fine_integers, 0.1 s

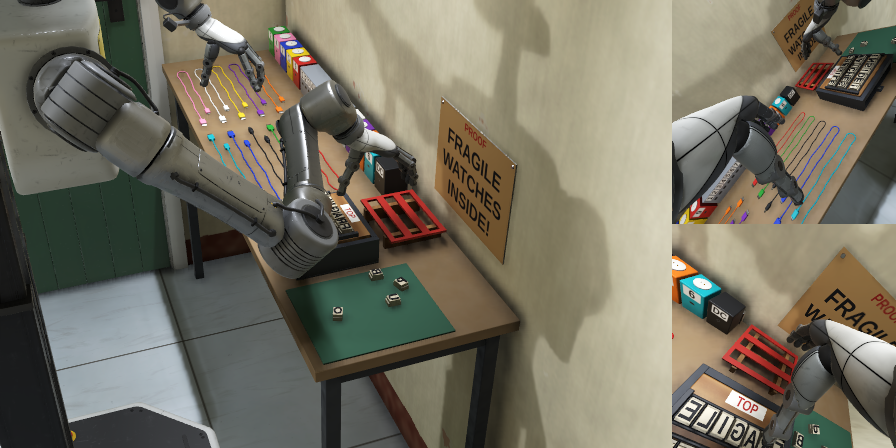R 633 12 130, -1 0 -100, 100 0 -1, 104, tips 7 -24 127, 25 124 128, 6 125 128, -11 126 124. L 425 359 238, 0 0 -100, -91 42 0, 104, tips 9 10 133, 25 -112 135, 6 -113 135, -11 -113 131. Base. Camera 38 -1388 1048, 29 78 -56, 94 -34 0
63325,1206,12965,-22184,-22187,101,10370,713,-2359,12678,2451,12379,12774,617,12480,12761,-1141,12595,12399,42467,35945,23776,16924,-26465,38,10370,877,992,13309,2490,-11245,13485,649,-11258,13531,-1137,-11320,13130,0,0,0

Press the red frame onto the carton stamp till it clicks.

66290,2070,10181,-22214,-22209,-43,10370,711,-2292,12645,2499,12494,12741,714,12520,12764,-1147,12590,12405,42454,35926,23787,16926,-26468,26,10370,877,992,13309,2492,-11246,13485,649,-11256,13531,-1138,-11320,13131,16,24,4
